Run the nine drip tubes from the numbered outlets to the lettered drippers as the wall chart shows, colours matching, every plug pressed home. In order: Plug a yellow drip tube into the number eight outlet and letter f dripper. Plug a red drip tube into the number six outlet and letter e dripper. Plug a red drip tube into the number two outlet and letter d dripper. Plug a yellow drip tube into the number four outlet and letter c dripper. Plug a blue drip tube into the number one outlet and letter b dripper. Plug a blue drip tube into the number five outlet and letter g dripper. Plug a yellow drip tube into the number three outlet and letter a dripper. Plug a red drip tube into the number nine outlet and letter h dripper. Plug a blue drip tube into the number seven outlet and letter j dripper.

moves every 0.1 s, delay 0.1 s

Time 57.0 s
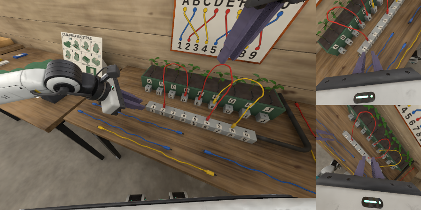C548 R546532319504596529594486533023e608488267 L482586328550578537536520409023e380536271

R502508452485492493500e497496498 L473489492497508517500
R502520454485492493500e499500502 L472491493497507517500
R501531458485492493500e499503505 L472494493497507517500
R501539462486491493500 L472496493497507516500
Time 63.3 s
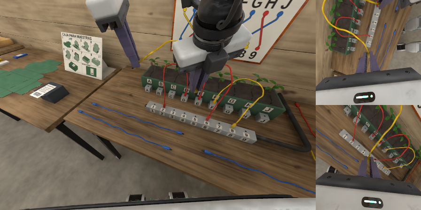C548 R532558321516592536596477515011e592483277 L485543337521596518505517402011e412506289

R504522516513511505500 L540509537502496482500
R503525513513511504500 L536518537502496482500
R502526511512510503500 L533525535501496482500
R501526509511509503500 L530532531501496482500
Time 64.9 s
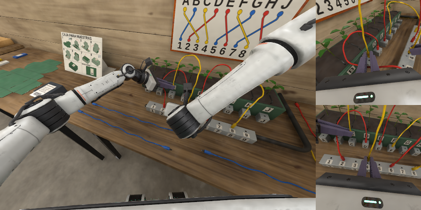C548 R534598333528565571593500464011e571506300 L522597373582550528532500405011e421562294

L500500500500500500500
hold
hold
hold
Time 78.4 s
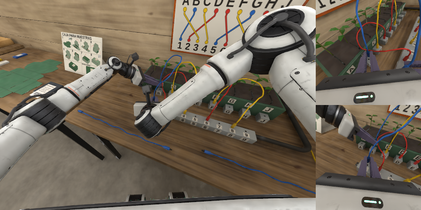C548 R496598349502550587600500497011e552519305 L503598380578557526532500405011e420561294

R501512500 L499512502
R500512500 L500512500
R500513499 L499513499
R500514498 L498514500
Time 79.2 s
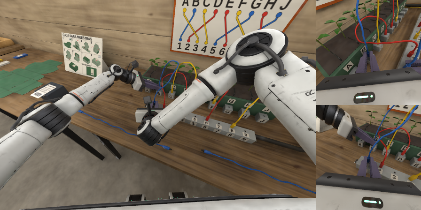C548 R496605349503545589600501497011e549526306 L503605381579555527532501405011e421566294

R500509499 L499510500
R500504500e503493499 L499505500
R500503499 L499504500
R500503499 L499504500
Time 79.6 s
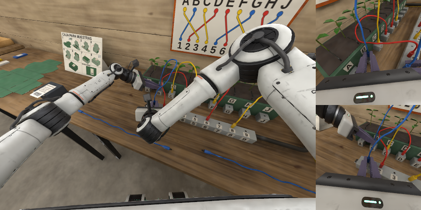C548 R496604349502548588600500497011e550524305 L503604381578557526532501405011e421564294

hold
hold
hold
hold
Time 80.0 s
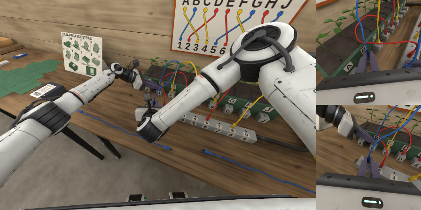C548 R496604349502549587600500497011e550524305 L503604381578557526532501405011e421564294

hold
R500503499499500500512 L499504500499500501512
hold
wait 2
R500496495 L495497499
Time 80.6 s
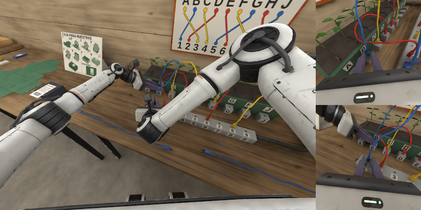C548 R496605349502549587600500497023e550524305 L503605380578558526531500405023e421564294

R499488484 L486488496
R499483478497499499500 L482474495500501502500
R499483478494496496500 L486461495500503507500
R501484480491494494500 L490454497501504511500
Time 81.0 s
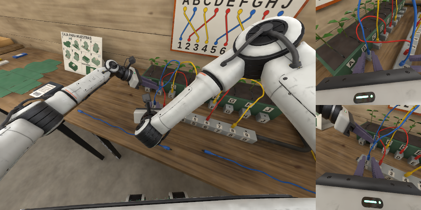C548 R496599341502552585600499499023e552519304 L497597379576560525531501405023e415558294

R501486481490493493500 L490452497501505513500
R501486481489493492500e513476494 L487452496500505514500
R501486480488493492500e514476493 L483452495500505514500
R501486480487492492500e516480493 L478455494500505515500
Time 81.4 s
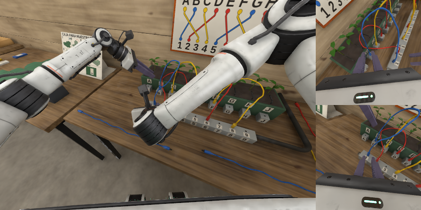C548 R496594334500563578599489509023e556511303 L493578377566572521524507403023e416545297

R502486480487491492500e518482493 L472459492500506516500
R504486480486491492500 L467463490501506516500
R504488480486491491500 L461469488501505516500
R504489481487491491500 L455476486501505516500
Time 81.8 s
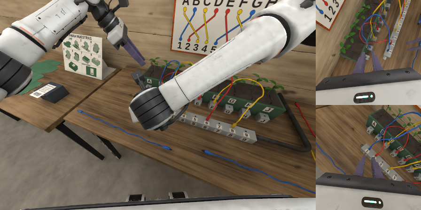C548 R497587325499577563595481525023e564503299 L481560374549586517513512402023e418527297

R505490482487492492500 L451482484500506516500
R505491483487492492500 L449489482500506516500
R505493483487492492500 L448496482501505516500
R505495483487492492500 L447502482501505515500
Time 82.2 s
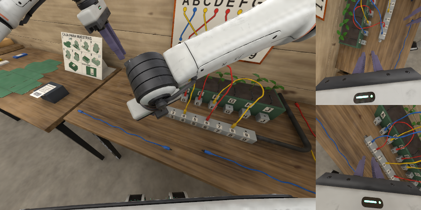C548 R499583316502589546587476542023e568500297 L459551367528595515502516401023e413518294

R505497484488492492500 L448507481500505515500
R506499485488492492500 L449513481500505515500
R506501485488492492500 L450517482500505514500
R506503486488492492500 L452522482500504514500
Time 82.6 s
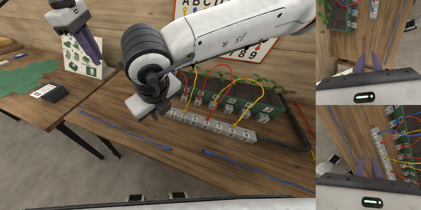C548 R502581309508595529578475558023e569501298 L436554358507598516491517402023e400518287

R506505486489493492500 L454525483500504514500
R506508486489493493500 L457529484500505514500
R506510486488492493500 L460533484500505514500
R506513487488492492500 L463537485500504515500
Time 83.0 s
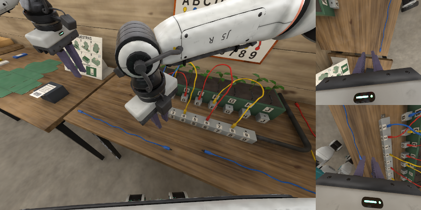C548 R504583302517598514567478571023e566504300 L415565350487598517480514403023e387523278

R506517487488492492500 L466539487501504515500
R506521487487492492500 L471542489501505515500
R505523488487492491500 L476544491500505516500
R505525489487491491500 L482543492500505516500
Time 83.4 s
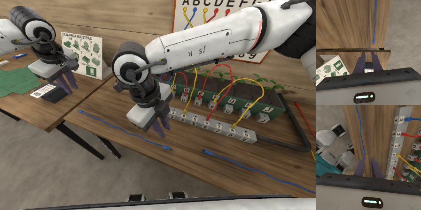C548 R507590296528596498555486582023e562511303 L400582344466592520470510405023e379530271

R504526490487491492500 L487540494501505516500
R503525493489492493500 L492535497501504515500
R502523495491493494500 L496529499501504512500
R502518497493496496500 L498520499501503508500
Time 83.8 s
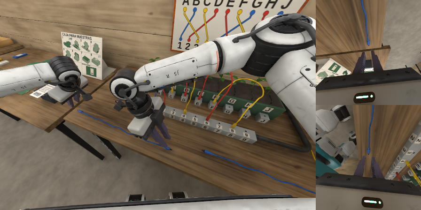C548 R509602292542589484543496590023e553521305 L394600342446581524462502407023e379537271

R501509499497498498500 L500509499
hold
L500500500
hold
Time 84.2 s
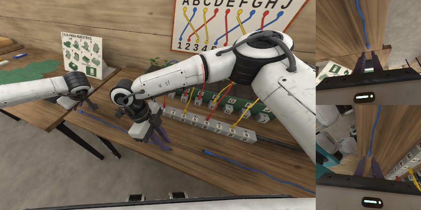C548 R509607291546586481538500592023e550526306 L393606342441576526460500409023e380539272

hold
hold
R500506501500499500500 L500507499
R501513502500498500500 L500514499499499500500e503503503
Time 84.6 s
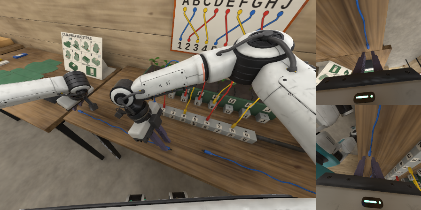C548 R509607292546587481538500592023e550526306 L393606342441576526460500409023e380539272

R501515502 L500516499e503504503
R501515502 L500515499e502505502
R500514500 L500515499e502506502
R500511500 L500511500e502504502
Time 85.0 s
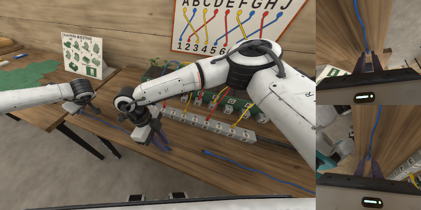C548 R510614292547587481537500593023e549530306 L393614341441577525461499408023e382542274

R500506500 L501506500
R500502500 L501502500
R500502500
R500502500500499500477 L500502500500500500477
hold
